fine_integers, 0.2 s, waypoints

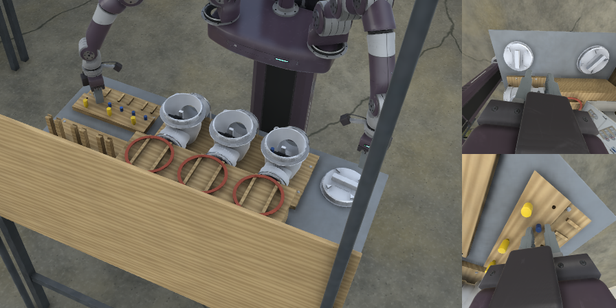R 317 -558 42, 0 1 -100, -70 -72 0, 24. L 408 432 283, 0 0 -100, 99 -17 0, 30. Base. Camera 1574 491 1559, -61 -25 -76, -41 91 3
31693,-55795,4244,-29041,11825,79,2388,40804,43196,28259,-23974,-20290,-69,2975,0,0,0

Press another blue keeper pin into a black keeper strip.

31732,-55813,4247,-29025,11971,164,0,40800,43236,28242,-23978,-20294,-60,2975,-23,83,1
